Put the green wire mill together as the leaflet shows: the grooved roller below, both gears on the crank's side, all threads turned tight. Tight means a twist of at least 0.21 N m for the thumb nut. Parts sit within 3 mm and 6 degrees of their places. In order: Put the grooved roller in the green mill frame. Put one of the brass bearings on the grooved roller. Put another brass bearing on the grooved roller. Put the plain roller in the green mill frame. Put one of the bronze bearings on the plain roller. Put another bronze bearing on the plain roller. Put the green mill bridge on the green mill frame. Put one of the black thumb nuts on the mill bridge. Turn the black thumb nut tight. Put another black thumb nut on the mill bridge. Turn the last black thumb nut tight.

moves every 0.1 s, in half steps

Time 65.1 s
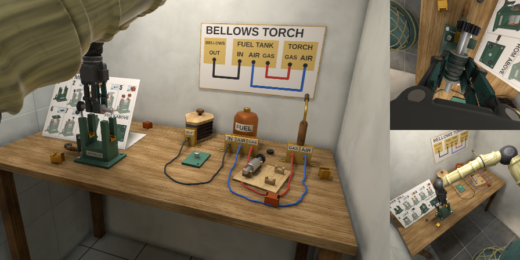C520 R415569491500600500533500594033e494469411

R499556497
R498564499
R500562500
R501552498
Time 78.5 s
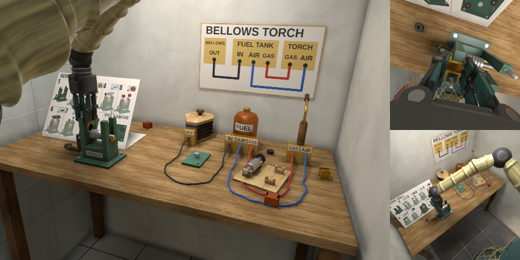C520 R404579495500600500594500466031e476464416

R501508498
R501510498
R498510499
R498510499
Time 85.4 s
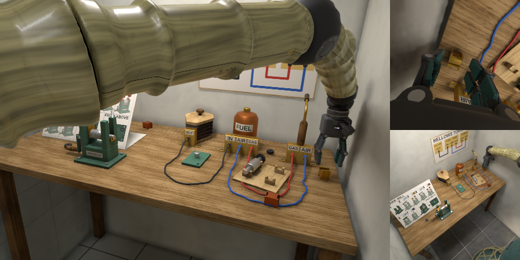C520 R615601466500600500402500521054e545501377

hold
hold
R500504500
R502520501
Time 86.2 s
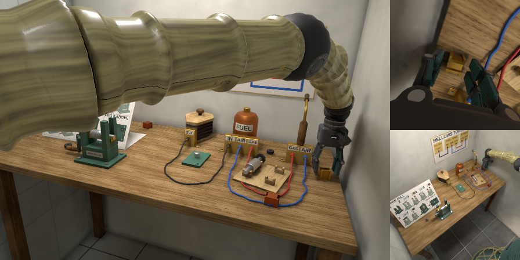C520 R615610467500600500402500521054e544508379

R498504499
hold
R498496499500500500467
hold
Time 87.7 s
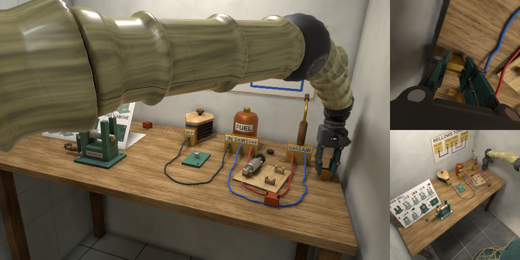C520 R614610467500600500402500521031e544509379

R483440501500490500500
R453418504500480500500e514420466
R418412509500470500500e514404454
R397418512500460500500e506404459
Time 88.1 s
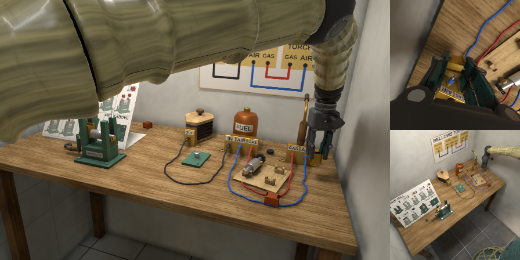C520 R602594468501600501400501503031e546492372

R388428514499456502500e497416470
R386438515499452502500
R384444514499448502500
R382448513499444502500
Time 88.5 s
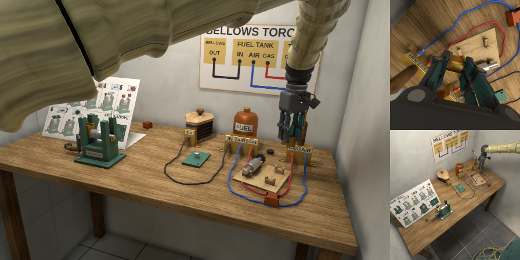C520 R578581470501600500406501466031e545475366

R379450515499440502500
R376452516499438502500
R376456516499436502500
R377458514499436502500
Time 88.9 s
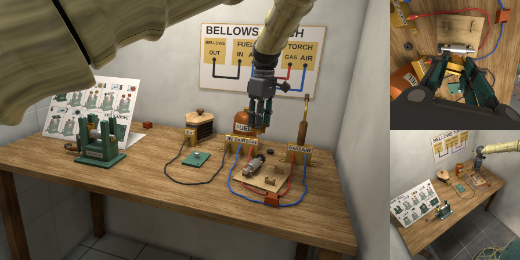C520 R555572473500600500427501431031e542465364

R378462512499434502500
R377462514499434502500e473466514
R379464515500434500500e467464520
R377464517500434500500
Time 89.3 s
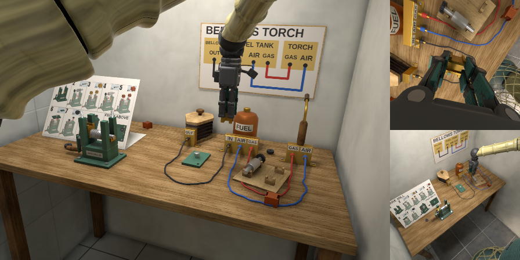C520 R525564476501600500475500403031e537458366

R378468512499434502500
R378472512499434502500
R379474515499434502500
R376474516499436502500
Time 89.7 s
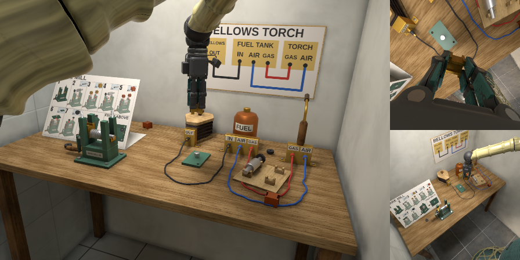C520 R499558479500600500525499403031e531454371

R374474515502438501500
R373476512502440501500
R375478513499442502500
R374484515499444502500
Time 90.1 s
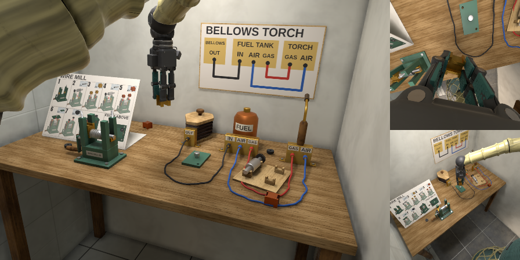C520 R471553482500600500565500424031e522453380

R374488515500448500500
R374492515502452501500
R374494515502456501500
R375506513499460502500
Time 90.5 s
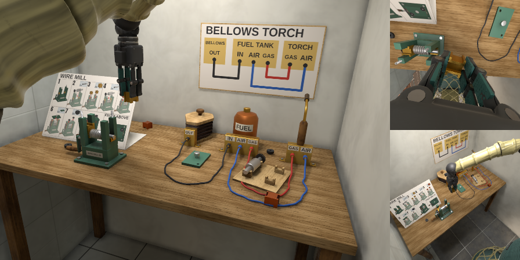C520 R444552485500600500588500452031e510452391

R382520513499466502500
R407540511502476501500
R435556507502488501500
R470558503
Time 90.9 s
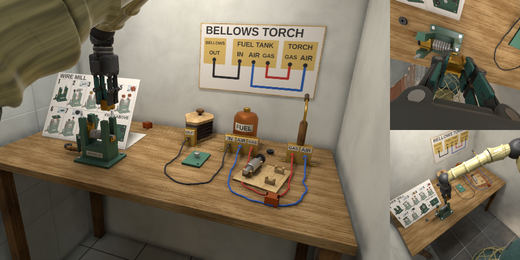C520 R425562487500600500594500466031e499457402

R493550500
R503528499
R503508499500500500500
hold
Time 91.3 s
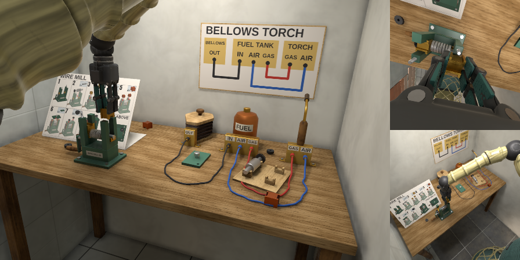C520 R425568487500600500594500466031e498460404

hold
hold
hold
R501498498
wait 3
R500500500
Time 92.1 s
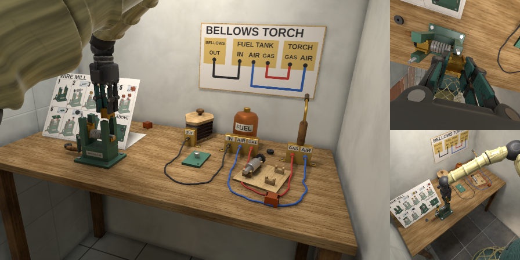C520 R426568487500600500594500466031e498460404

hold
R501504503502498501500
R499508502
R500510500500500500500
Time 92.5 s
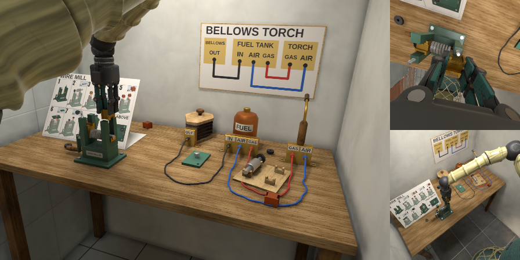C520 R426569487499600500594501467031e498461404

R500508500
R498508499
R498510499
R500510500
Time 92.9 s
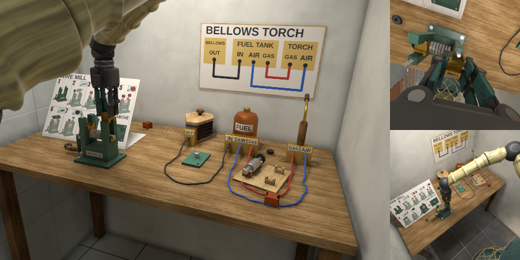C520 R426571487500600500594500466031e498462405

R500510500
R500510500
R500510500
R500510500
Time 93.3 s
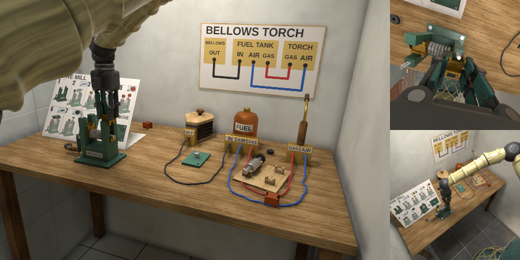C520 R426574487500600500594501467031e498463406

R498510499
R498508499
R500508500
R501508498
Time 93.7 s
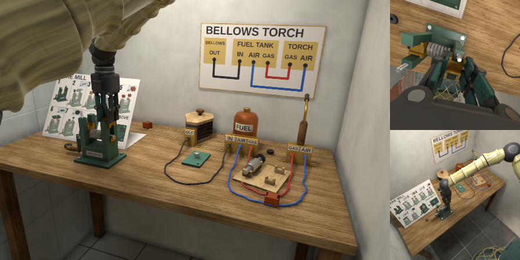C520 R426576487500600500594501467031e498465407

R501510498
R498510499
R498510499
R498508499
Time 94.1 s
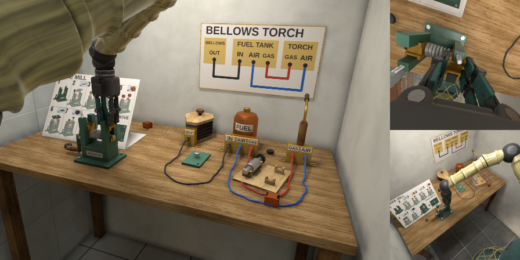C520 R426579487500600500594500467031e498466407

R500508500
R500510500
R500510500
R498510499
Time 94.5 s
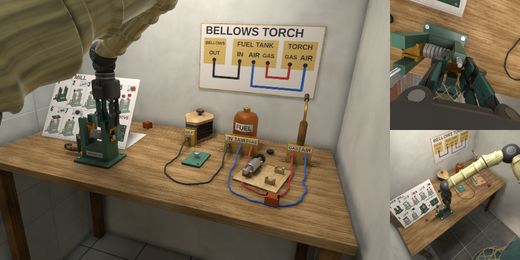C520 R426581487499600500594501467031e498467408

R498508499
R500508500
R500508500
R500510500
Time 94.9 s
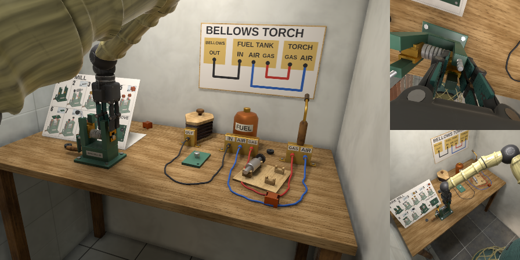C520 R426583487499600500594501467031e497468409

R500510500
R500508500
R498508499
R498506499
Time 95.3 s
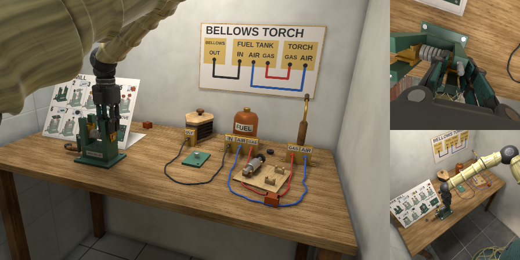C520 R426585487500600500594500467031e497469409

R498506499
hold
hold
R500500500
hold
hold
hold
R500498500
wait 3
R500500500500500500512
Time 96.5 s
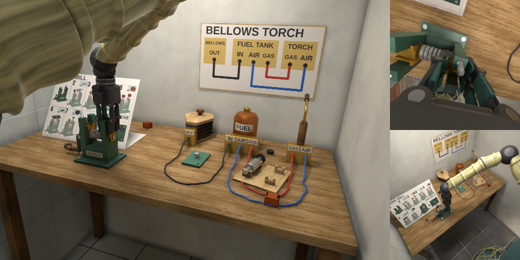C520 R426585487500600500594501467031e497469409

hold
hold
hold
R498494499
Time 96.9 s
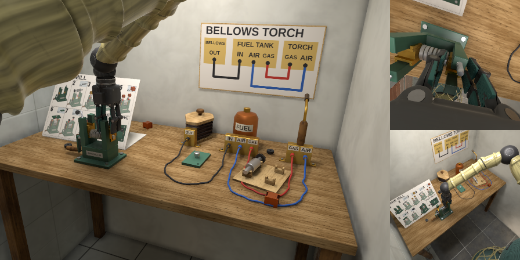C520 R426585487499600500594501467043e497469409

R498474499
R501448498
R504424498
R511414497500502500510
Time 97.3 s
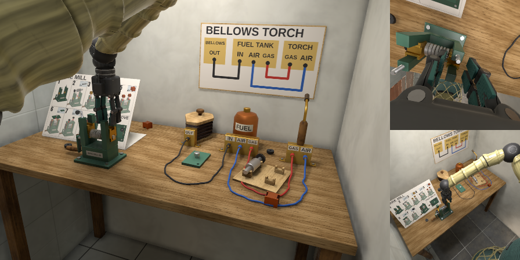C520 R426575487499600500594501466043e498464406

R544416494
R579428489498504499507
R604450486500506500500
R617474484500506500500
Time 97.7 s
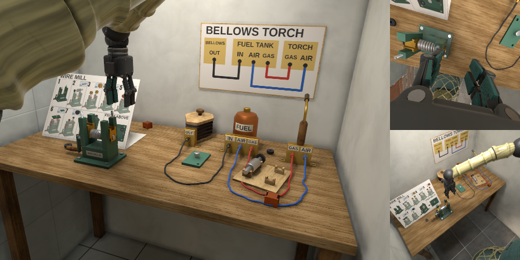C520 R441560485500600501593501464056e509457395

R623496483498506499500
R624506484498506499500
R623514483498508499500
R623520483500508500500
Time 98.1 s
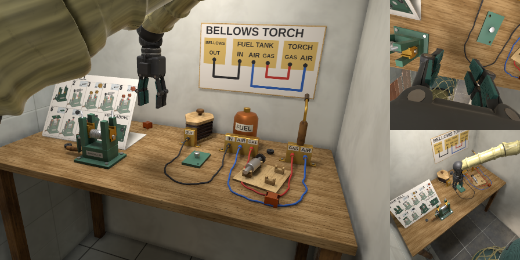C520 R468560482499600500591500459056e524460383

R620526484500508500500
R620530484498508499500
R619534485499508497500
R617538484499508497500
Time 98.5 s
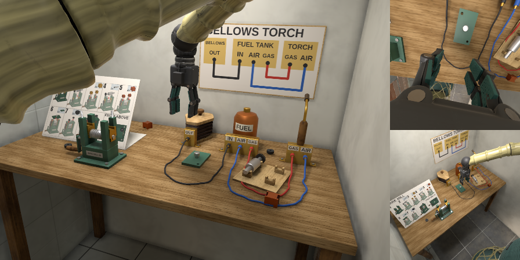C520 R495567478499600500589501453056e536466373

R615540483501508498500
R615542483501508498500
R614546485500508500500
R612550486498508499500
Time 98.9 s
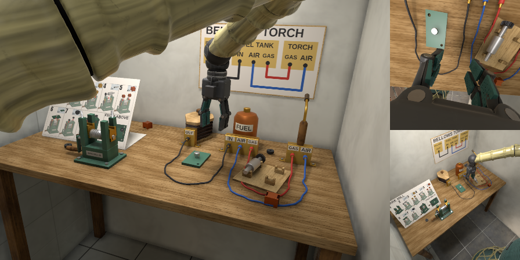C520 R521576475499600500585501448056e544473366

R609554486499506497500
R607558485501506498500
R600566486501506498500
R587570487
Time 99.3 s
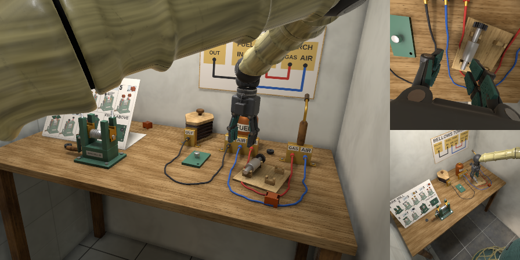C520 R545590472499600500583500444056e550483362

R556560492501502498500
R528544496
R508522498
hold
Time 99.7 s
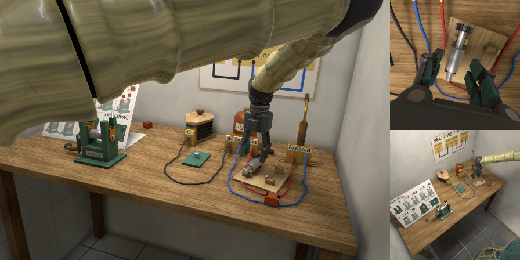C520 R553600471500600500582500443056e551489363

hold
hold
hold
R496498502
hold
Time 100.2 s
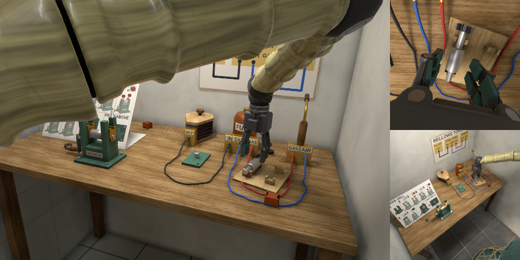C520 R553600471500600500582500443056e551489363

hold
hold
R498518499
R498538499
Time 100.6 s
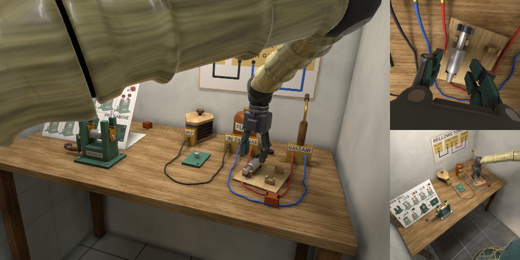C520 R553601471500600500582500443056e551489363

R498546499
R498538499
R498520499
R498504499
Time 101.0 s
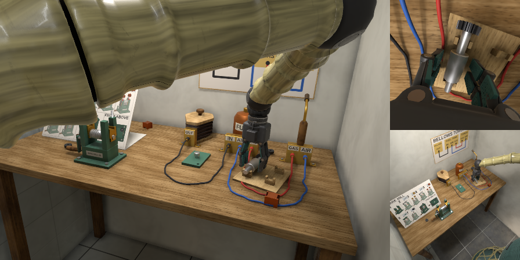C520 R553610471500600500582500443056e550493366

hold
R498498499500500500469
hold
hold
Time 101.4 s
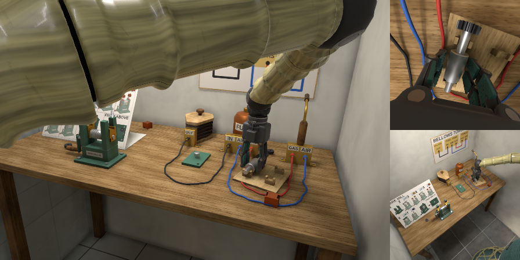C520 R553609471500600500582500443036e551493365

hold
hold
hold
R497472501
R490442501500496500500
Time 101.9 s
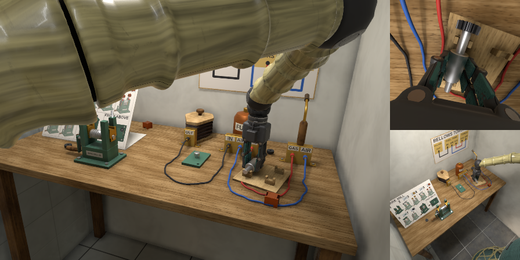C520 R553608471500600500582500443034e551493365

R461416507500486500500
R428404510500476500500
R404412516500468500500
R390426520500462500500
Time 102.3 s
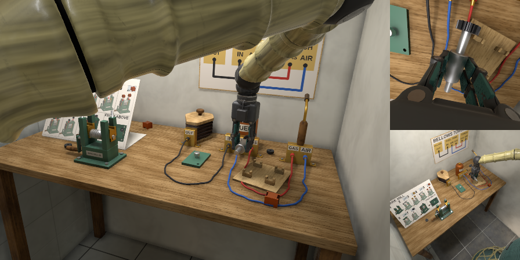C520 R540591473500600500591500458034e549483363

R383438520500456500500
R379442518500452500500
R377446517500450500500
R376448519500448500500
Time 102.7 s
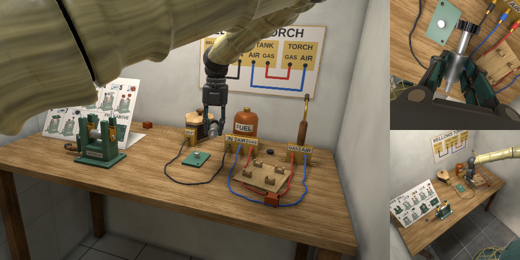C520 R514579477500600500600500491034e543476369

R374452519500444500500
R374456519501444503500
R375460518501444503500
R376460519500442500500
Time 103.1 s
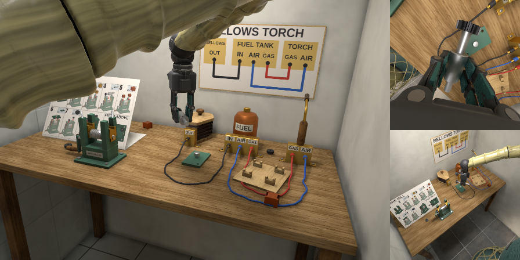C520 R487570480500600500594500534034e535471378

R374464519500444500500
R371466520502446501500
R372470518502448501500
R375472518500450500500
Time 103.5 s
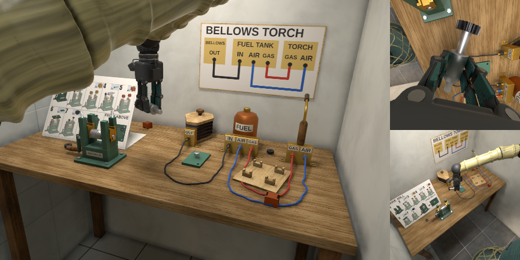C520 R459564484500600500572500569034e523468389

R374478519499452502500
R371482520501456503500
R372490518502462501500
R376500519500466500500
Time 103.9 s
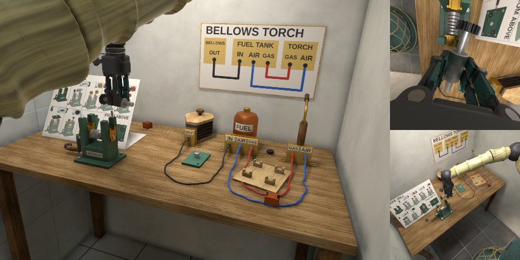C520 R432561489500600500545500589034e508468402

R396520514500476500500
R424538510502486501500
R462548505
R490544501
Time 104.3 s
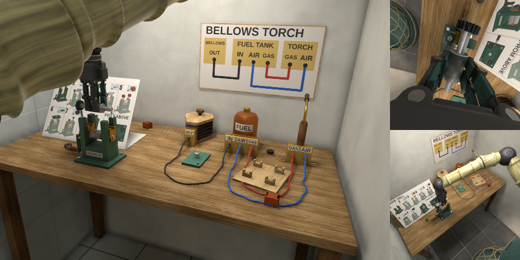C520 R414569491500600500533500594034e496473411

R503526499
hold
hold
hold
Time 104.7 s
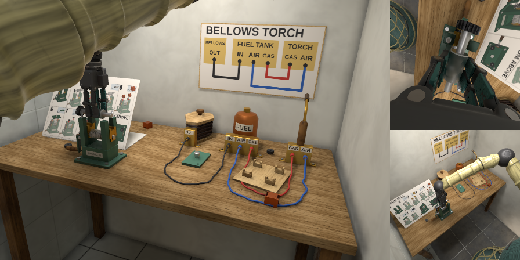C520 R414572491500600500534500594034e496475412

hold
hold
R501496498
R504496498
hold
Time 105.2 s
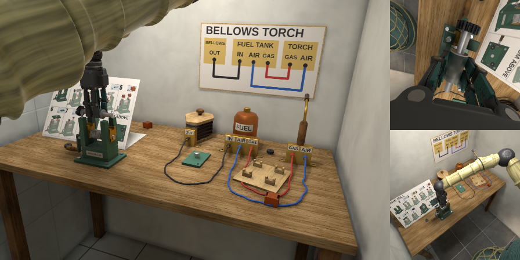C520 R415573491500600500534500594034e497475412

hold
R498496499
hold
R498504499
